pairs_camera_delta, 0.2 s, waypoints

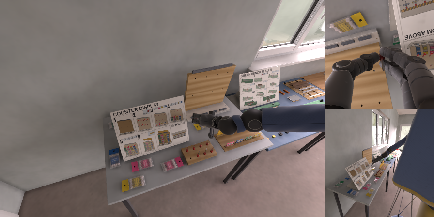R 211 55 870, -24 -6 97, -97 -8 -25, 0, tips 0 -12 177, 15 9 177, -15 10 178. Base. Camera 1596, 0 -71 -70

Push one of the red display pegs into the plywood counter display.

position x=+7 y=-23 z=+23 rotation rx=+8.9 ry=-1.8 rz=+0.4 thumb thumb_x=+0 thumb_y=+3 thumb_z=-1 index index_x=+0 index_y=-1 index_z=-1 middle middle_x=+0 middle_y=-4 middle_z=-1 | base forward=+0 left=+0 turn_left=+0.0
